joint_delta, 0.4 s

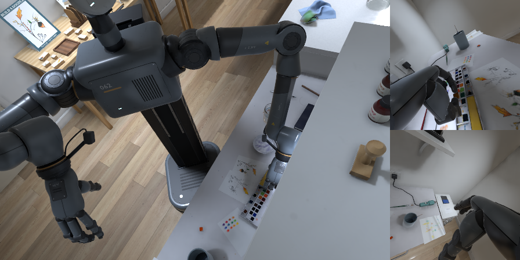R joints 76 69 -42 116 -107 94 -121, 494 -107 1258, 0 0 -100, 100 0 0, 96, tips 17 -13 122, 29 106 123, 6 107 125, -18 107 121. L joints 12 88 -76 104 49 16 19, 377 374 790, 4 -19 -98, -84 52 -13, 3, tips 17 -31 108, 25 -57 109, 6 -44 70, -13 -41 62. Torso joints 756. Base. Camera 710 230 1796, -56 -9 -82, 17 96 -22

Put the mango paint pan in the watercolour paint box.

R499501501501501500500500 L571461403415406565580497t501498499i500502499m500500500r500500500 B500500500
